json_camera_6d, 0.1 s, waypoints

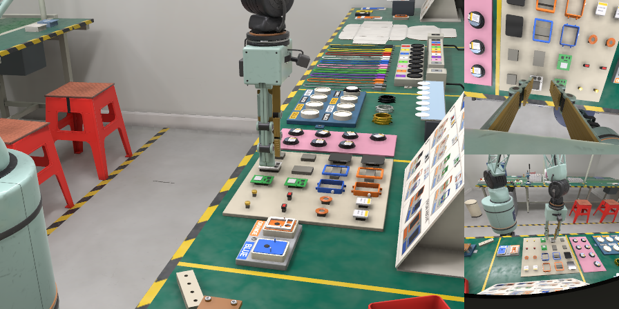R 85 -9 1390, 4 94 35, -28 34 -90, 50. Camera 1371, -4 -93 -37
{"arm": {"position": [0.085, -0.009, 1.390], "rotation": [0.959, 0.062, -0.278, -0.282, 0.344, -0.896], "gripper": 0.050}}

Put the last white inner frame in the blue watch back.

{"arm": {"position": [0.085, -0.008, 1.407], "rotation": [0.958, 0.073, -0.277, -0.284, 0.364, -0.887], "gripper": 0.049}}
